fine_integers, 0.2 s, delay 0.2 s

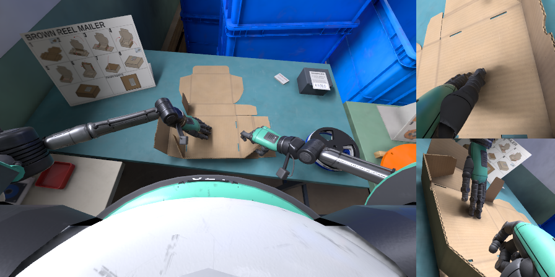R 318 -165 50, 17 21 -96, 63 73 27, 30, tips 17 16 107, 16 78 108, 6 44 74, -10 40 66, -22 39 60. L 361 85 18, -12 27 -95, -44 85 30, 31, tips 55 -104 74, 27 -142 99, 4 -158 96, -18 -144 99, -40 -123 85. Base. Head 0 63. Camera 66 0 627, 44 0 -90, 0 -100 0
31812,-16518,5016,10527,28417,3943,2968,1668,1613,10683,1607,7802,10780,615,4360,7444,-975,4042,6642,-2151,3903,5967,36149,8547,1798,7239,-29681,-4612,3144,5505,-10369,7398,2678,-14228,9864,403,-15798,9633,-1790,-14402,9861,-3983,-12283,8549,0,0,0,10,11007

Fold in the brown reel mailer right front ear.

35561,-9973,5765,6991,29785,4164,2960,1622,1604,10705,1607,7815,10784,615,4366,7421,-979,4004,6639,-2148,3872,5942,35637,9258,339,7000,-28959,-6211,1679,5483,-10405,7406,2672,-14421,9675,601,-13298,11934,-1709,-14402,9770,-3979,-12281,8552,-4,-6,-1,10,11005
